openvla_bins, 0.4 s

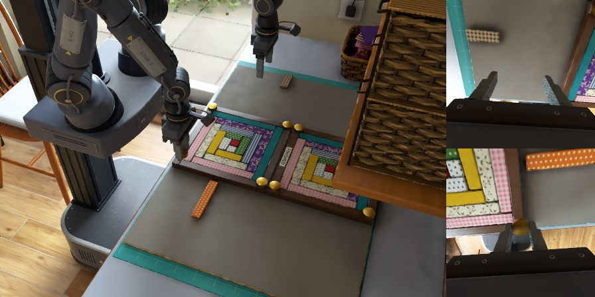R -112 6 1260, 1 72 70, -37 65 -66, 28. L 132 -262 1471, 1 71 70, -37 65 -66, 79. Camera 1716, -1 -71 -70

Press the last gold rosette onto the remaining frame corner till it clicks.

123 121 134 128 128 128 1 128 128 128 128 128 128 184
